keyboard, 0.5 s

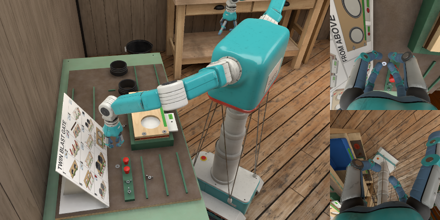R 408 922 1792, 0 100 0, 77 0 -64, 27, tips 0 -20 111, 96 0 108, 0 21 111, -95 0 110. L -202 1041 944, 0 100 0, 48 0 88, 22, tips 0 18 123, 17 0 122, 0 -17 123, -17 0 122. Base. Camera 1135, 1 67 75, 100 -2 0

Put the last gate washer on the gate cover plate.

L> d6 f25 s54 e9 z2
